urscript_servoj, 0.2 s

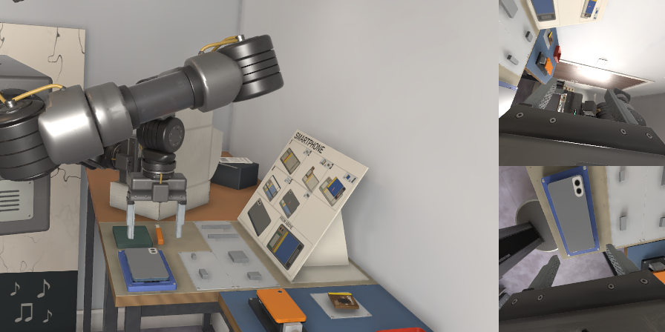R joints 111 11 -105 132 -69 8 133, 368 -90 912, 0 0 -100, 97 -25 0, 87. L joints 50 46 -75 138 3 -25 -32, 440 24 1014, 46 -89 0, 0 0 100, 90. Torso joints 664. Camera -146 -1227 1366, 52 82 -23, 85 -52 9
servoj([1.9303, 0.2005, -1.8250, 2.2983, -1.2039, 0.1437, 2.3287]) # right
rq_move(53) # right
servoj([0.8768, 0.8073, -1.3072, 2.4136, 0.0585, -0.4304, -0.5519]) # left
rq_move(46) # left
set_torso([0.664])

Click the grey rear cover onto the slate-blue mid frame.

servoj([1.9759, 0.2923, -1.8045, 2.3642, -1.2163, 0.1953, 2.3091]) # right
rq_move(46) # right
servoj([0.8761, 0.8086, -1.3071, 2.4119, 0.0591, -0.4278, -0.5515]) # left
